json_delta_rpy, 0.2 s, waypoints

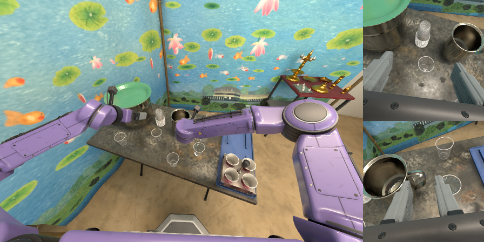R 581 -51 230, 78 -23 -59, -29 -96 -1, 37. L 535 238 324, 73 -15 -67, -20 -98 0, 94. Base. Head 2 47. Camera 130 3 717, 68 2 -73, 3 -100 0

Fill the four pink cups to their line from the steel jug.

{"right": {"position": {"x": -2.3, "y": 9.0, "z": -15.8}, "rotation": {"roll": -0.1, "pitch": 2.0, "yaw": -4.0}}, "left": {"position": {"x": -0.6, "y": 0.3, "z": -0.7}, "rotation": {"roll": -0.4, "pitch": 0.2, "yaw": -0.1}}, "head": {"pan": 0.0, "tilt": 0.2}}
